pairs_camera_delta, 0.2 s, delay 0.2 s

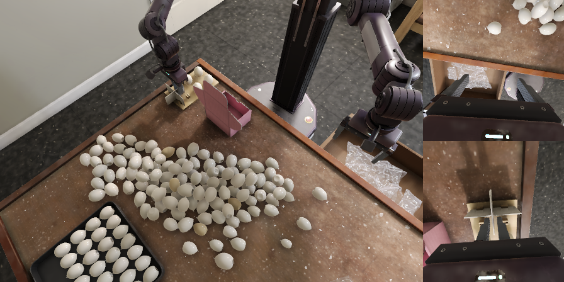R -134 -210 1009, 8 47 88, -68 -62 39, 16. L 419 16 723, 7 47 88, -74 -57 36, 110. Base. Camera 1590, -7 -47 -88

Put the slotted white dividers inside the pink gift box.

R: position x=+0 y=-3 z=-8 rotation rx=-0.1 ry=-0.1 rz=+0.1 grip=+6 | L: position x=+0 y=+0 z=+0 rotation rx=+0.1 ry=+0.0 rz=+0.0 | base forward=+0 left=+0 turn_left=+0.0
